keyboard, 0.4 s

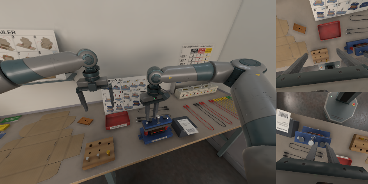R 77 404 398, 0 100 0, -93 0 -37, 36. L -212 329 403, 0 100 0, 97 0 24, 128. Base. Camera 1376, 0 50 86, 100 0 0

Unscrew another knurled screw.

R> d13 r10 w5 e46
